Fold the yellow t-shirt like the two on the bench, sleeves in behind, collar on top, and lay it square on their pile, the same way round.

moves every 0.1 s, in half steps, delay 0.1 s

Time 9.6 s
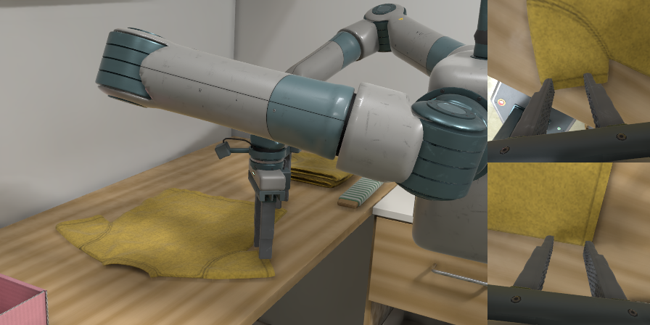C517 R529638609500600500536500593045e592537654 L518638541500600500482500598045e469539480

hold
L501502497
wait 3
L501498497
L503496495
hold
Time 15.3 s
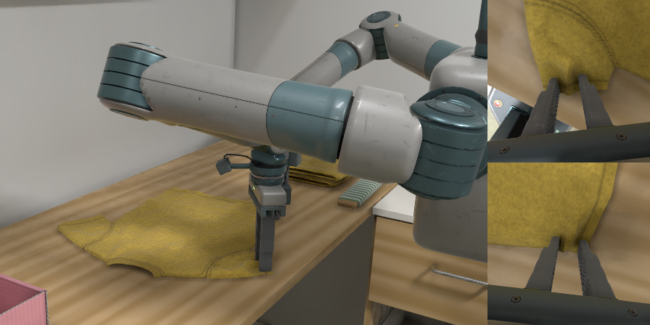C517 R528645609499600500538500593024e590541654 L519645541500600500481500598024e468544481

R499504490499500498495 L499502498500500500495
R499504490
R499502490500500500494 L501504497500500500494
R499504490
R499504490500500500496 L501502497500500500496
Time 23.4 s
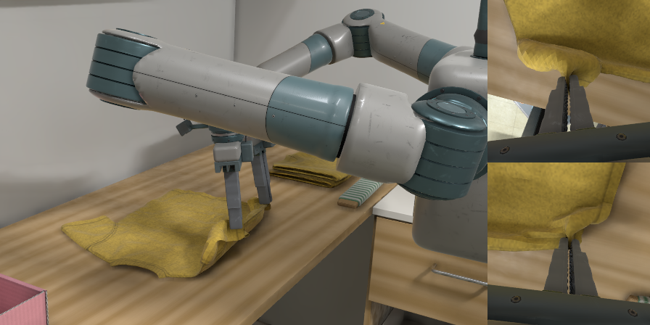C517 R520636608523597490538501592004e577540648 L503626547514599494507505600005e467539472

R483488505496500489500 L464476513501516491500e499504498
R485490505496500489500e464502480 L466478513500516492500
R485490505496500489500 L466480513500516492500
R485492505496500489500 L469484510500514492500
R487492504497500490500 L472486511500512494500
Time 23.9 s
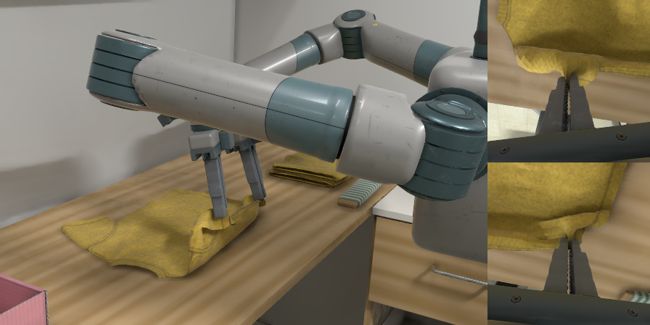C517 R517634609531594487538500592004e571540645 L496622550520598492519504598005e467539473

R488494502498500492500 L473488508500512494500
R490494503498500494500 L478488509501510496500
L485492505
R498496501499500498500
L499498498500502500500
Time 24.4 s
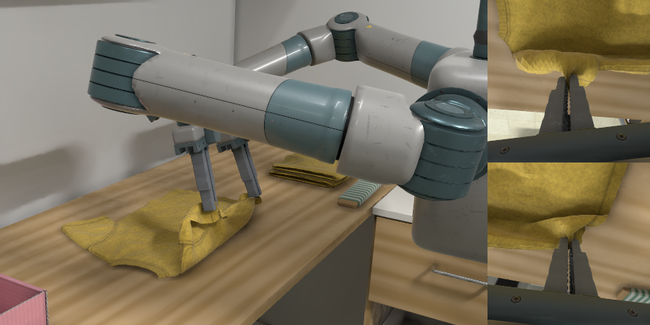C517 R515633610535593485538500592004e568541643 L491620551522597491525503597005e467540474

L501498497
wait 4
R500500500
hold
hold
R502498499
hold
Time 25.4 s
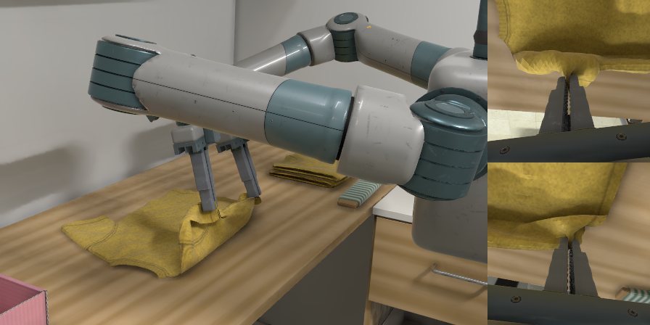C517 R515634610535593485538500592004e568541643 L491620551522597491525503597005e467541474

hold
R498498501499500498500 L496498501500502500500
R494498502499500496500 L489500504501504497500
R490498503498500494500 L483502505501506497500
R489498504498500494500 L479504507501508497500
R489498504498500494500 L477506507501510497500
R489498504498500494500 L476508510501512497500
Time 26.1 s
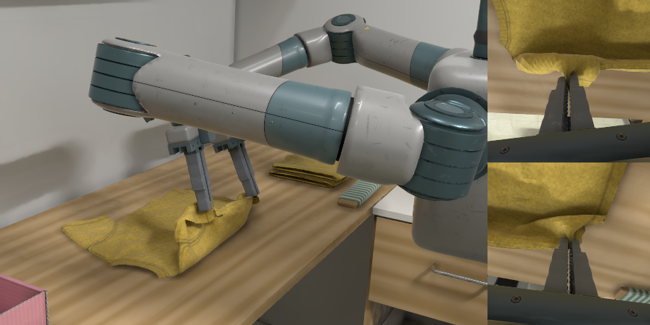C517 R513633611538591484538500592004e565543641 L488621553523597491529502596005e467542475

R487500504498500492500 L474510510503512497500
R485500507498500492500 L472510511503512495500
R483500505498498492500 L469512510503512495500
R483500507498498492500 L468514510503514495500
R483500507497500490500 L468516510503514497500
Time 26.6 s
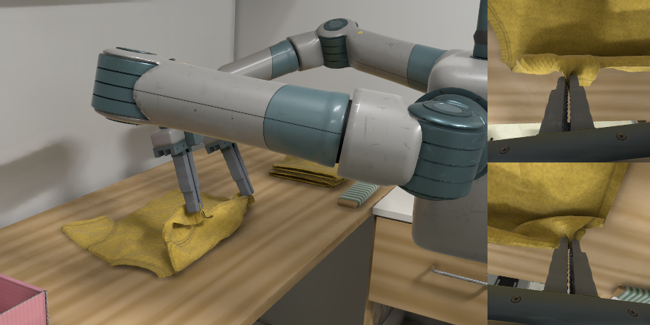C517 R510634613542589482538500593004e560546638 L482623555526596490537500593005e467546478

R483502507497500490500 L468516512503514497500
R483502507498500492500 L468518512503514497500
R485502507498500492500 L470522511503516497500
R487504506498500492500 L469524510503516497500
R485504507498500492500 L469526510504514499500
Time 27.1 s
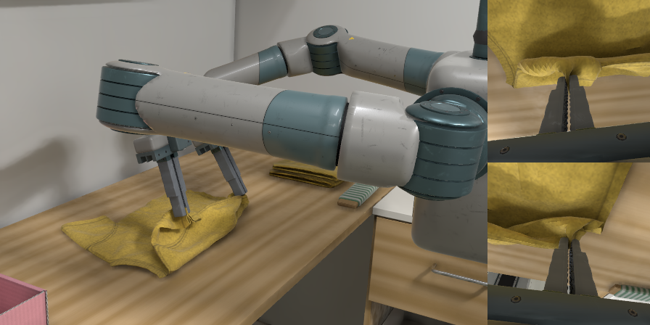C517 R506635615548586480538500593004e554550633 L476627558528595489547497588005e468551482

R485506507498500494500 L471526509504514499500
R487506506498500494500 L473528508504514499500
R489508505498500494500 L475528508504512499500
R491508505 L477528507504512499500
R491508505499500496500 L480526504504510499500
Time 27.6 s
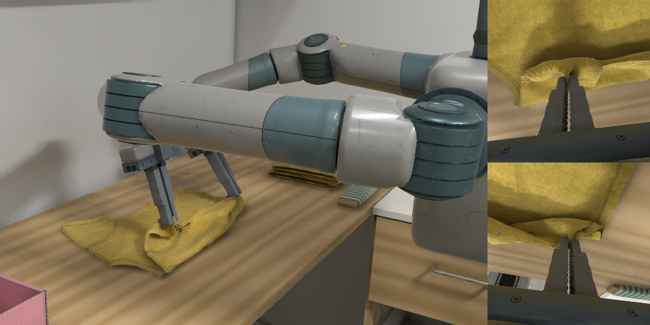C517 R503636616552583478538500592004e549554629 L469633560528595489555494583005e469556485

R493508504499498496500 L483524505502510499500
R495506504499500496500 L485522505502508499500
R494504502499500496500 L489520504502508499500
L492512500
hold
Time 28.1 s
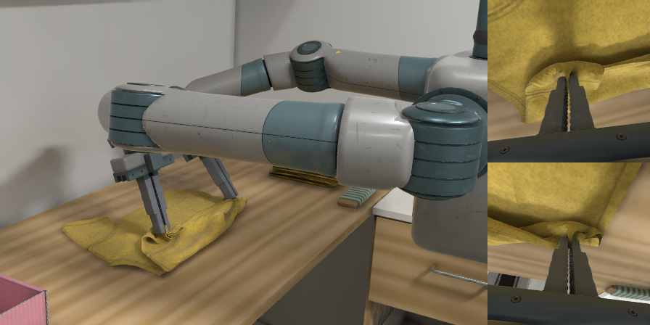C517 R501638617554581477538500593004e546558625 L466638561529595488560492580005e470560488

R502500499 L499500498
hold
hold
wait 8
R506496498 L505494496499500498500
R506498498499500498500 L511492495e502494506
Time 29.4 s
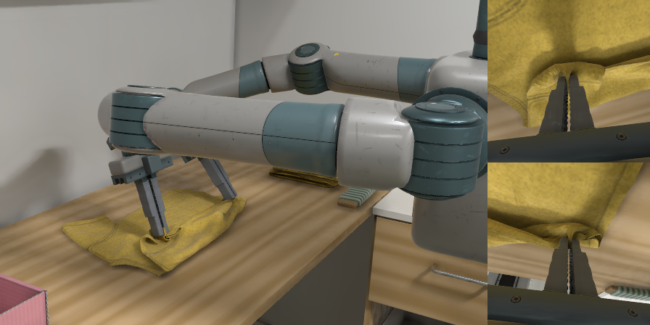C517 R501638617555581477538500593004e546558625 L466639561529595488561492579005e470560488

R508498498 L517490493499500498500
R510498497 L520490490499500498500
R511498496499500498500 L524490488499500496500
R512498498 L526492488499500496500
R512498498499500496500 L527492487498500494500
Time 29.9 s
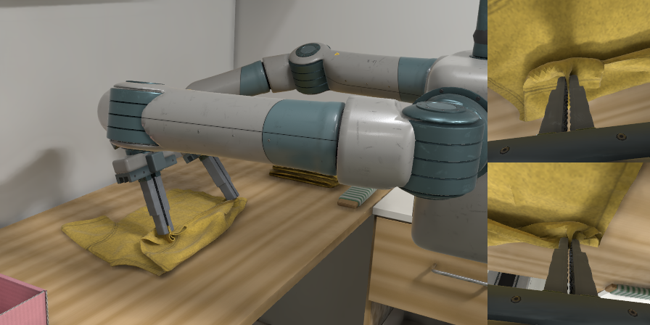C517 R502638617556580477538500593004e546558626 L469637560530594487560491579005e469558486

R514498498 L527496487
R514498498 L527498487498500494500
R514496498499500498500 L526502488
R512496498499500498500 L524502488499500496500
R511498496499500496500 L520504490499500496500
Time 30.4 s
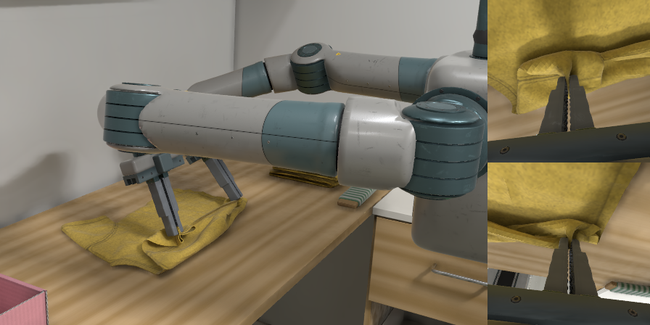C517 R504638617557579476538500593004e547558627 L474637557533593487560490579005e469559484

R510498497 L518504490
R508498498e488502489 L516504491
R506498498e491500490 L510502493499500498500
hold
hold
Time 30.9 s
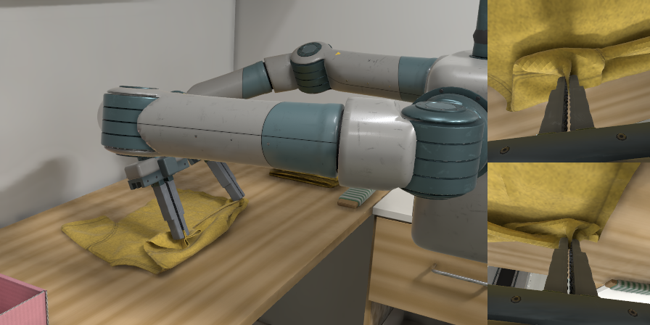C517 R506638617558578476538500593004e547558627 L477638556535593486560489579005e468559483

hold
R505496496503500501500 L506492498499498503500
R508494493504500505500 L510484497499494504500
R512490492504500507500 L511476496500490506500
R513490490503500510500 L513472494498488507500
R513488490504500511500 L515470493498488507500
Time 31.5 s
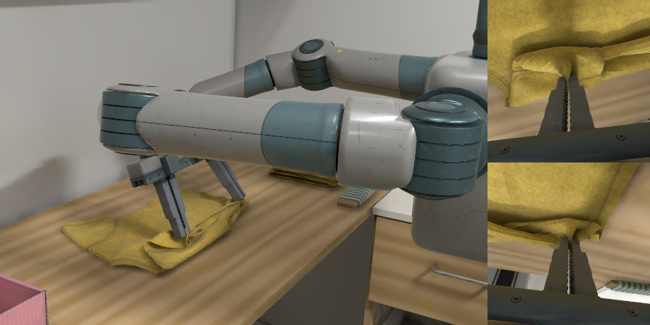C517 R507638616556580477538499593004e550555630 L478636556533593487557491582005e468557481

R515490489504500511500 L517468493498486507500
R515490489506500513500 L519468494499484509500
R517490486506500513500 L523470493499484509500
R517490486507500515500 L525470492499484509500
R519490486505500515500 L526472490497482509500
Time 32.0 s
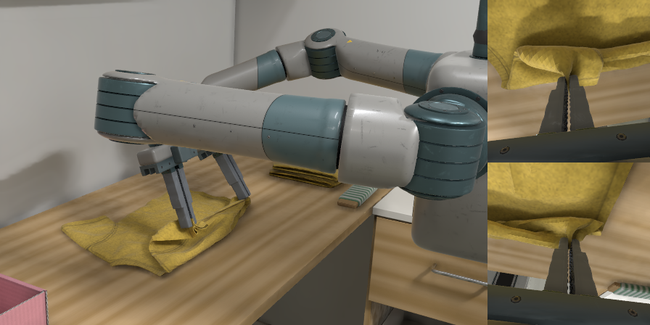C517 R509636614549585481538499593004e557549636 L481630555529595489549496587005e467551478

R519492488505500515500 L528476489497480509500
R521494487507500515500 L530480489497480511500
R521496487507500517500 L532486488499480511500e500470487
R521496485507500517500 L535492485499478511500e500472487
R523498487505500517500 L539496484499478511500e500476487
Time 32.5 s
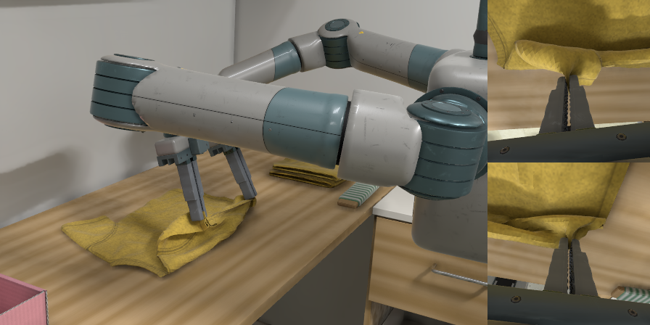C517 R513635612539591485538499593004e566544642 L487626553523597491536500593005e467545475

R523498487505500515500e533480519 L543500482499476511500e499484490
R525502486505500515500 L547502481499476511500
R525502486507500515500 L548504481499476511500
R525504486507500517500 L552506478500476513500
R526504488507500517500 L552506478502474512500
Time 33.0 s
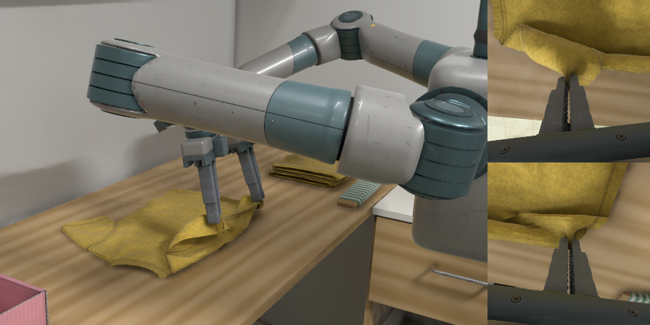C517 R518636610529595489538499593004e573540646 L496627550516598493520503598005e467541473

R523504487505500517500 L552508478502474512500
R523506487505500517500 L550508480501474510500
R521506487505500515500 L548512481501478510500
R522508489506500513500 L548514481500480508500
R522508489506500513500 L547518481500482508500e505492515
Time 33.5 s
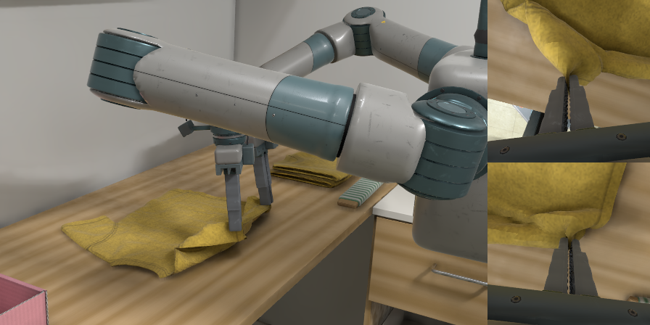C517 R522637607517598493538500593004e581538649 L506629546508600496502503600005e467538474

R522510489506500513500 L547522481502484508500
R522510489504500513500 L545528482502486506500
R520510490504500511500e517498507 L543530482502486506500
R517510493504500511500 L537530484502486506500
R515510493505500511500 L531530486502488506500
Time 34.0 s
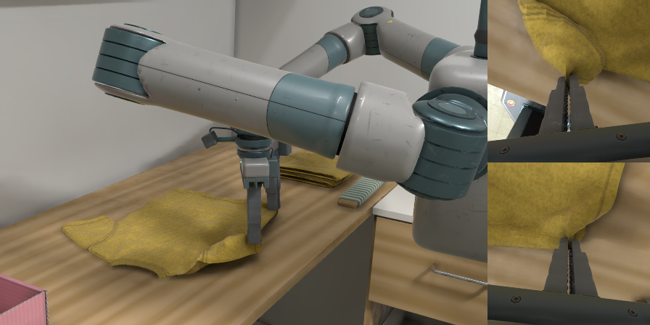C517 R527640606508600497538500593004e585537652 L515634542504600498490502600005e468538478

R513510494505500509500 L524528488502488506500
R510508493502500508500 L520526492501490504500
R506508494502500506500 L515522493501492504500
R507508496 L511520495
R505508496501500504500 L507518496
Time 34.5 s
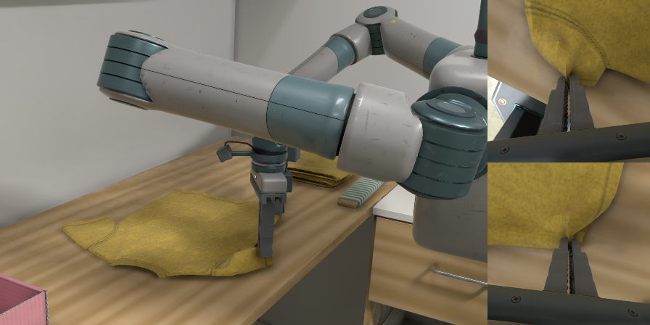C517 R529642605502600499538500593004e587538653 L520640541500600499483501599005e469541481

R503506497 L505516496500498500500
R503504497 L505514496
R501504497503500501500 L503512497
hold
R501500497
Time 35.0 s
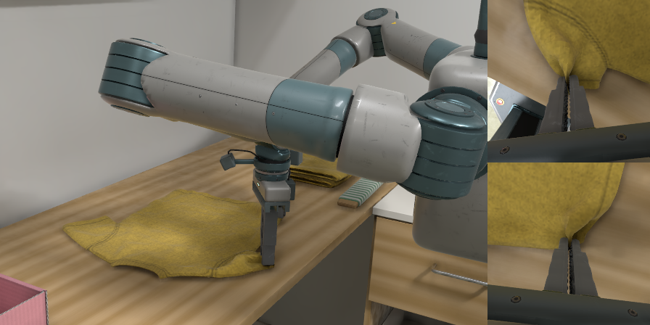C517 R529644605500600500538500592004e588539653 L520643541500600499482501598005e469544482

L501500497
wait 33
R501500497 L501500497
R501502497 L501502497
R501504497 L501504497
R501504497 L501506497
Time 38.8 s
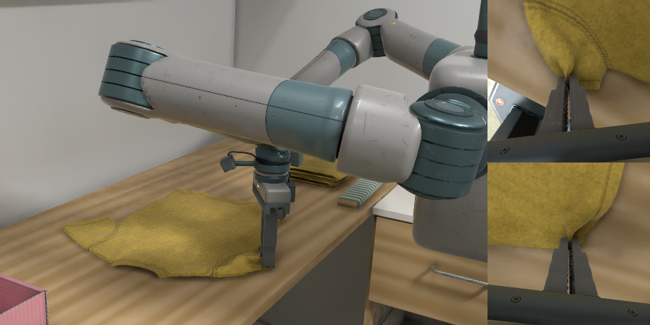C517 R529644605500600500538499593004e588539653 L521644540500600499482501598005e469544482

R502504499500500500508 L501504497500498500507
R505502503 L503500497
R508500506500500500507 L503498497500500500514
R509500508
R509500508500500500507 L505500496500500500521
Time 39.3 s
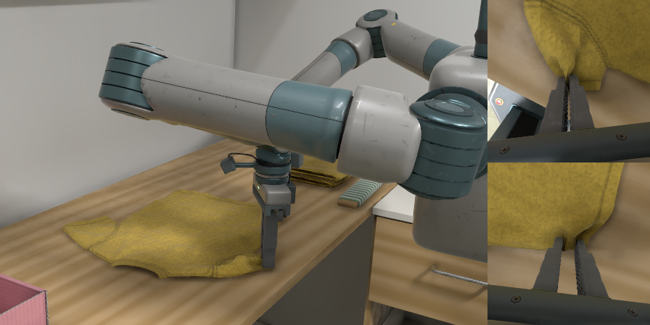C517 R530645605500600500538500593019e589540653 L521644540500600499482501598013e469544482

R508500506
R510500505500500500507 L505498496502500499507
R510500505 L503498497
R511500507500500500507 L503500497500500500507
R509500508 L503500497
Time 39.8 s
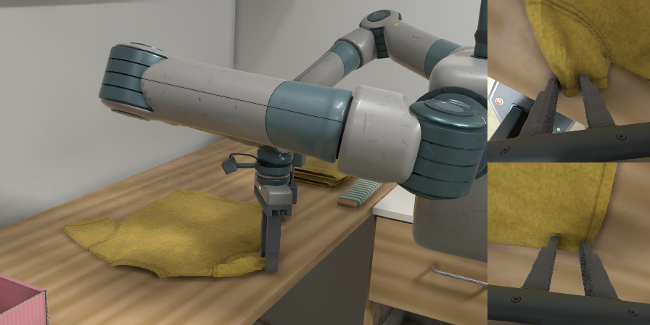C517 R531645607500600500538500593039e591540654 L522645540500600500482500598040e469545482

R509500508500500500507 L505502496501500502506
R508500506
R508500506 L503502497
L501502497500500500500
R504502501
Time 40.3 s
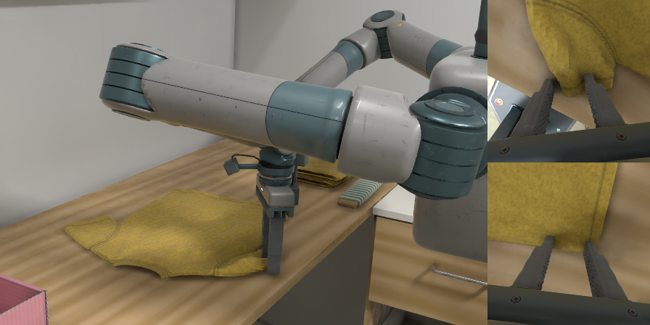C517 R533645608500600500538500593046e593540655 L522645540500600500482500598046e469545483

hold
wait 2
R502498499 L501496497500498500500
R502494499500498500500 L501492497
R501488497 L501488497500496500500
R501484497500496500500 L501484497500496500500
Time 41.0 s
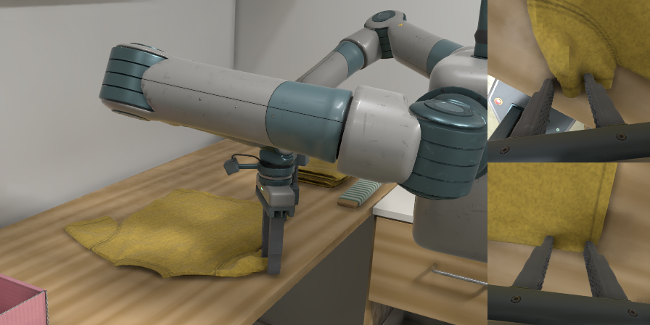C517 R533644609500600500537500593046e594540655 L522644540500600500481500598046e469545483

R501482497500496500500 L501482497500494500500
R501484497500494500500 L501482497500494500500
R501486497500492500500 L501484497500490500500
R499486498500486500500 L501486497500486500500
R499486498500478500500 L501488497500478500500
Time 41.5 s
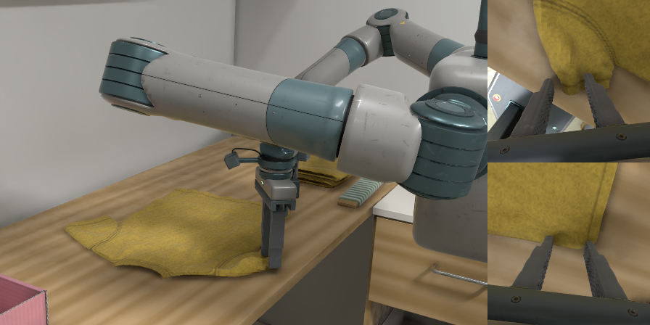C517 R533641609500600500532500595046e595539655 L522641540500600500475500597046e469543482

R499486498500468500497 L501488497502470499497
R500488500500462500500 L501488497502462499500
R501488502500460500500 L499488498500458500500
R501488502500458500500 L499490498500458500500
R501488504500456500500e499492498 L499490498500456500500e501494496
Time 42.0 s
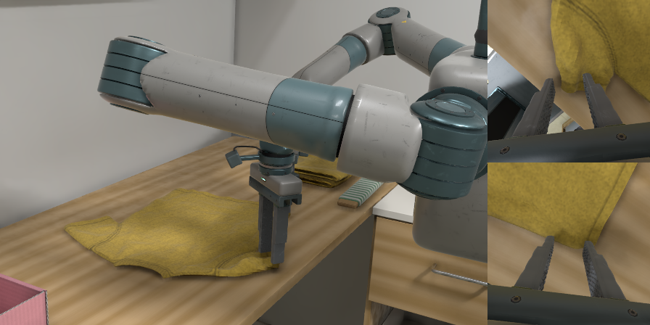C517 R533639609500600500507500600043e596538656 L522639540500600500451500587043e469542481

R501490504502454499500 L499490498500454500500e498494494
R501490504502454499497 L499490498500454500497e498494494
R501492504500454500500 L499492498500454500500e499496496
R502492506500452500500 L499494498500452500500
R502492506500452500500 L499494498500452500500
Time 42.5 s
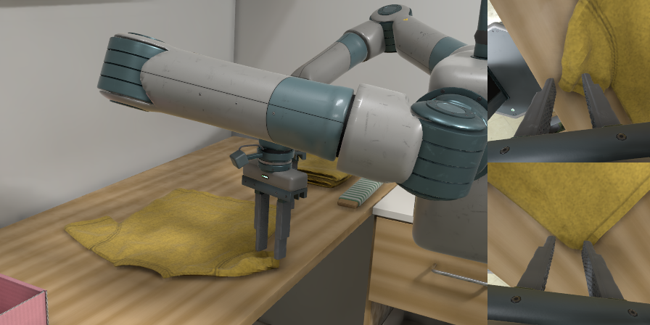C517 R533638610500600500474500597040e597536655 L522637540500600500425500567040e469541481

R502494506500452500497 L499494498500452500500
R501496504500454500500 L499496496500454500500
R501498502500456500500 L499498496500456500496
R501498502500458500500 L499498498500458500500
R501498502500460500500 L499498498500462500500
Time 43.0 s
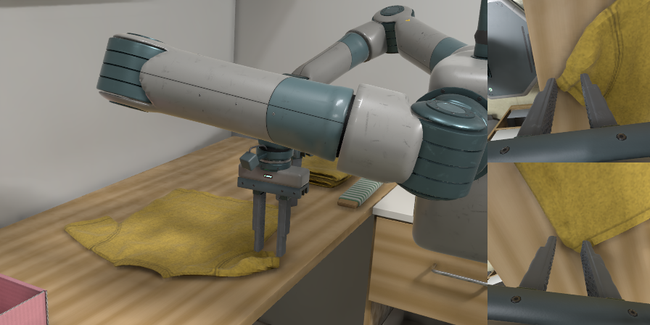C517 R533637612500600500444500583037e598537656 L521637540500600500408500539036e469541480

R501498502500464500500e497498499 L499498498500464500500
R501498502502464499496 L499500498502464499500e502498499
R501498502503466501500 L499500498502464499500
R501498502501466502500 L499500498501466502497
R501498502500468500500 L499500498500468500500
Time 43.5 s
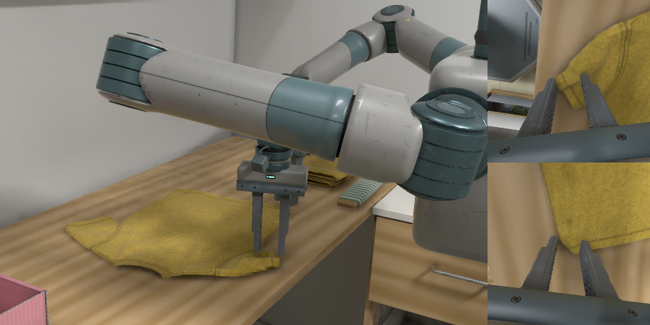C517 R533637613500600500425500566033e598537656 L521637540501600500401500514034e469541480

R501500502500470500500 L499500498500470500500
R501500502500472500500 L499500498500472500500
R500500500500474500497 L499500496500474500500
R500500500500474500500 L499502498500476500500
R500500500500476500500 L499502498500476500497
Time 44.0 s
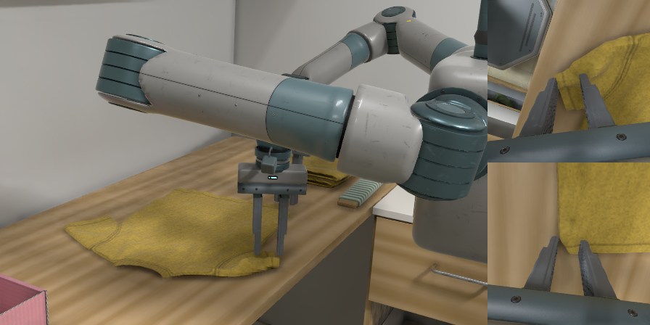C517 R533638613500600500413500549030e599538656 L521637540500600500400500493033e468541479

R500502500500478500500 L499502498500478500500
R500500500500482500500 L499500498501482502500
R502500499 L501500497501488502500
hold
hold
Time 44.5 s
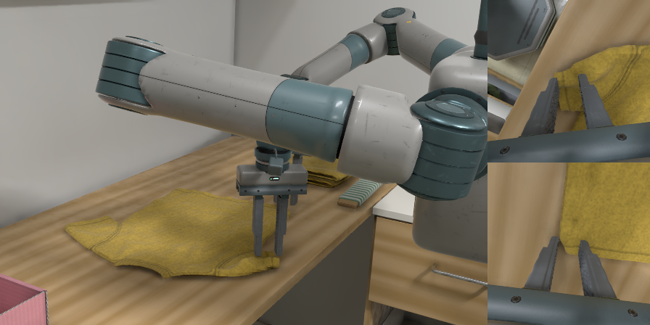C517 R533638614500600500408500539030e599538656 L521638540500600500402500482030e468542480

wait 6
R501498496
hold
hold
hold
R499500498 L499502498
R499504498500498500497 L499506498
R499510498 L500512500
R499514498e489502497 L500514500
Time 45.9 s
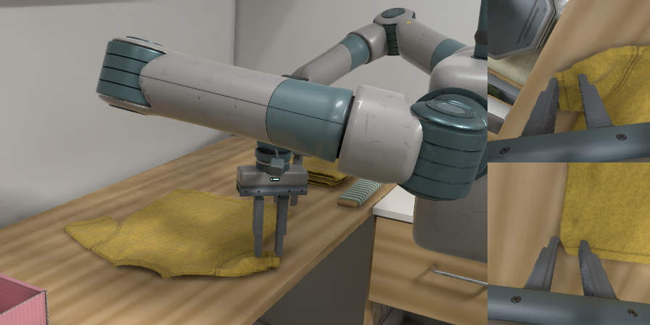C517 R533639614500600500408500538027e599539656 L521639540500600500402500482030e468543480

R499516496 L500518500
R497516497503500501500 L500518500
R499516496 L500518500
R499516498502498499497 L501516502502500499500
R499514498500498500500 L501514502
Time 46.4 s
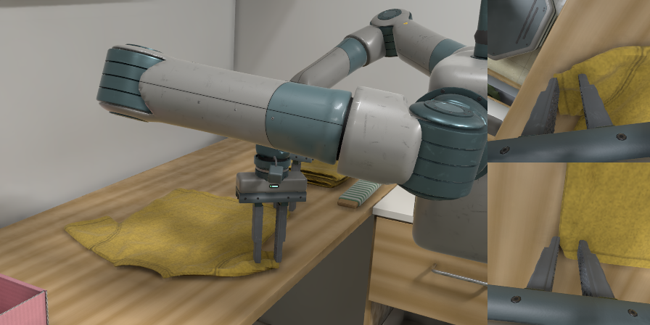C517 R532642613500600501408500538027e596540656 L520642541500600500402500482030e468546481

R499512498 L502512499
hold
hold
hold
hold
hold
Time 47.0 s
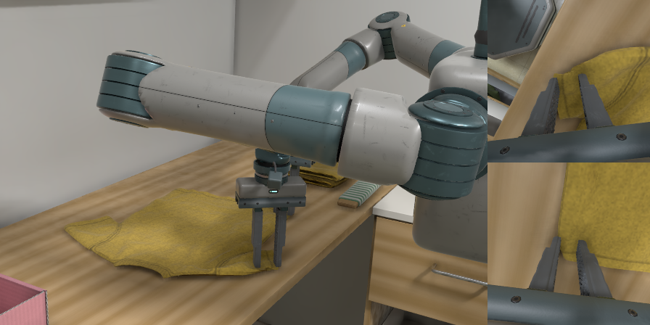C517 R532645614500600500407500537024e596541656 L520645541500600501402500482030e468547481

R499500498
R501502497 L499502498
hold
R501502497
L501502497
hold
R501504497
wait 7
R501502497 L501504497
R499502498500500500495 L499504498500500500493
L499502498
R497504499500500500496 L495502497500500500494
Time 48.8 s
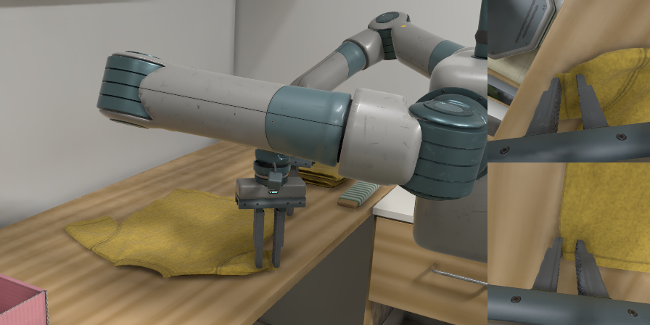C517 R532645614500600501407499537019e596541656 L521645541500600501402500482023e468548481

R496504499 L492502496
R496502499500500500495 L492502496500500500495
R494502502 L491502497
R496502501500500500497 L491502497500500500496
R494504502 L491504497
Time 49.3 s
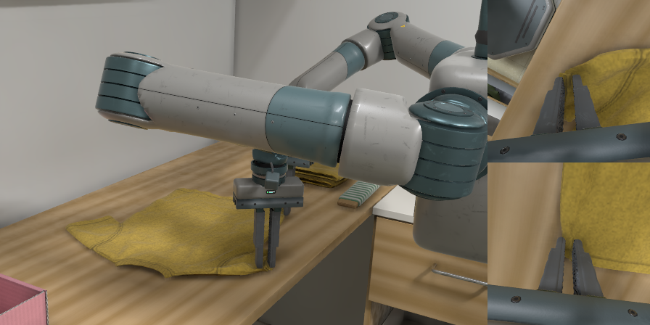C517 R531645614500600500407499537008e595541656 L519645541501600500402501482009e468548479

R494502502500500500497 L492504496500500500497
R494502502 L492502496
R494504502 L492502496
L492504496
hold
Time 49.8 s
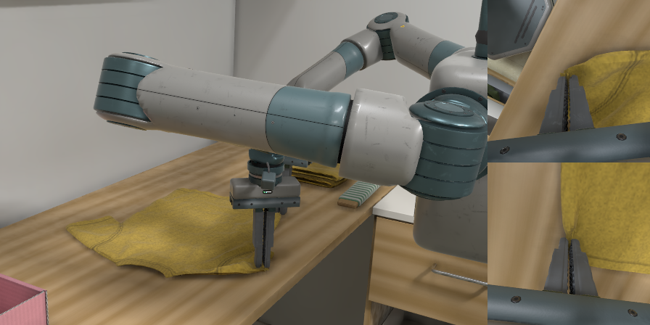C517 R530645614500600500407500537004e595541656 L518645540501600501402501482004e467548478

R499502498
hold
hold
L499502498
hold
hold
hold
R499504498 L499504498
hold
R499502498
hold
hold
L499502498
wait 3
R499504498 L499504498
hold
R499502498
hold
L499502498
hold
hold
R501504497 L499504496
hold
R501502497
L499502498
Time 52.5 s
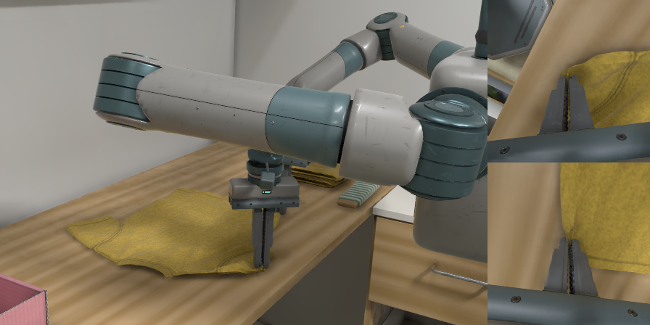C517 R530645614499600500407499537004e595541656 L518645540501600501402501482004e467548478

hold
L499504498
hold
R499504498
hold
L499502498
R501502497
hold
L499504498
hold
hold
hold
R499504498
L499502498
hold
R501502497
L499504498
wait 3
L499502498
R499504498
hold
hold
R501500497 L497500499
R499498498 L497494499
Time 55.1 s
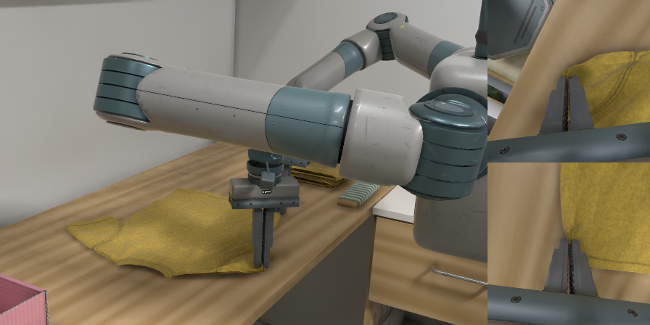C517 R530645614500600500407499537004e595541656 L518645540501600500402501482004e467548478

R499496498 L497490499499502503500
R499494498 L497486499
R499492498 L497482499501504502500
R499490498500502500500 L497478499501504502500
R497488499 L494476500500508500500
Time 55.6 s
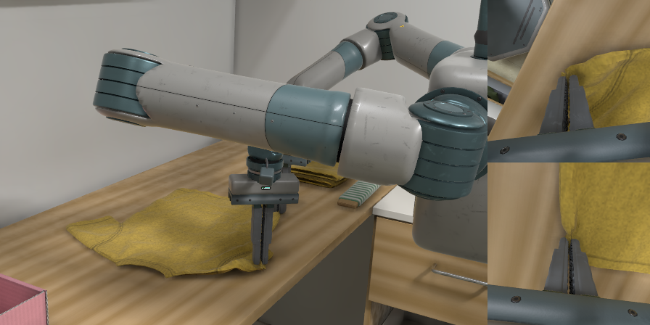C517 R529644615500600500407500538004e595541656 L517642541500600500401500483004e467546478

R498486501 L492474500500512500500
R496486501 L486472502500516500500
R494486502 L482468503500518500500
R494486500 L477466507500518500500
R492486500 L473464508500518500500
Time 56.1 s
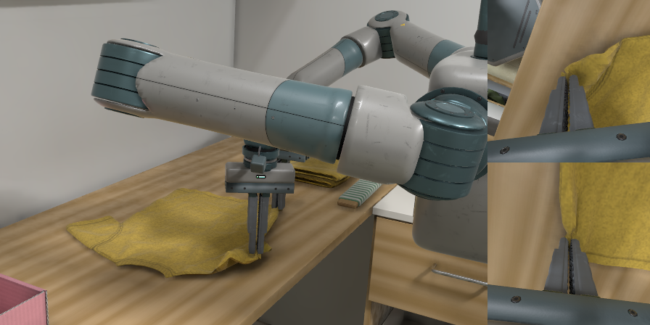C517 R528642615500600500408500538004e595540656 L514636542500600500400500494004e467542476

R490486501 L469464510500520500500
R489486504 L468464510500522500500
R487486504 L464468511500524500500
R487488504 L462468514500524500500
R484488503 L457468516501526502500e501482491
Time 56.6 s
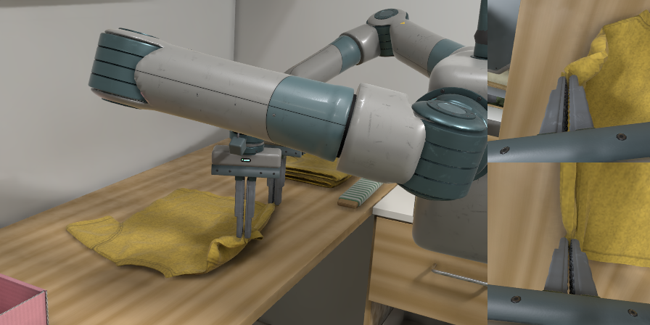C517 R526639616500600500408500538004e594539655 L507629544500600500400500510004e467538473

R484488503 L454470514501526502500
R483488505 L450472515501528502500
R481488506 L451476517500528500500
R481490506 L451480517500528500500
R483494505 L453486517500528500500
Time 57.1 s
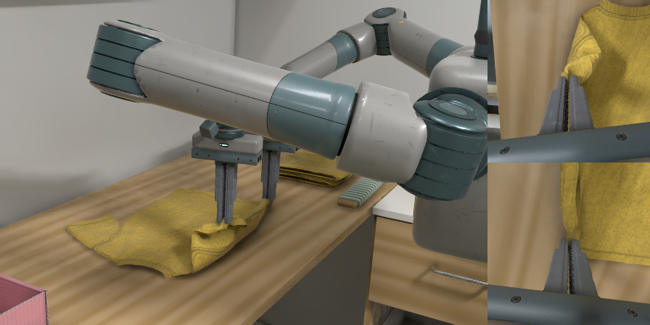C517 R522637618500600500408500538004e592538654 L497624548500600500404500529004e467536471

R485498505 L455494516500528500500
R485500505 L457502516502528499500
R485502505 L457508516503528501500
R485502505 L458512513501526502500
R487504504e481502493 L460516512501526502500
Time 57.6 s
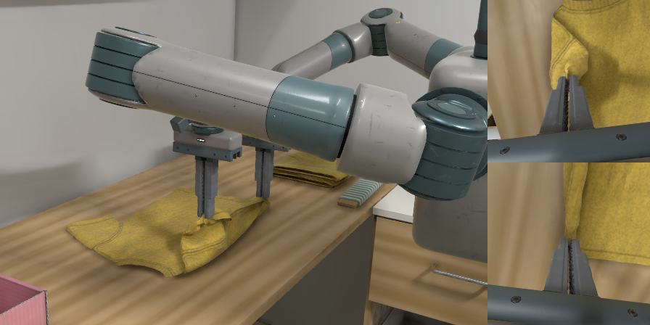C517 R519637619500600500408500538004e590539654 L487624552500600500412500547004e467539471

R487504504 L464518511500526500500
R489504504 L466520511500524500500
R490504503 L468520510500524500500
R490504501 L472520511501522502500
R492504500 L474520510501522502500
